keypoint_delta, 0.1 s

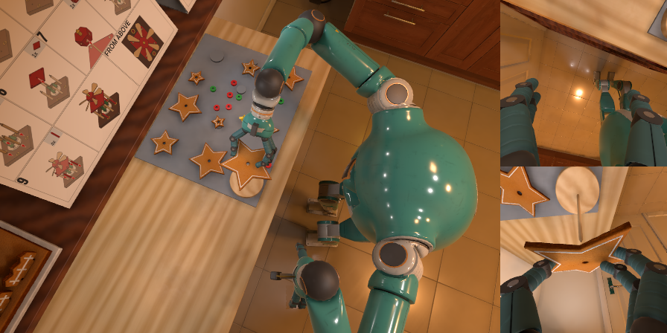R 11 819 290, -20 80 -56, 92 -4 -39, 73, tips 0 -50 145, 12 48 144, -12 32 143. L 140 829 -37, -1 100 -1, 10 1 100, 126, tips 0 75 145, 12 -74 147, -12 -74 147. Base. Camera 1058, 2 95 31, 100 -2 0

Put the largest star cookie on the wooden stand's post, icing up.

R496525500513499496485501506t500512500i500482498m500500500 L500500500 B500500500
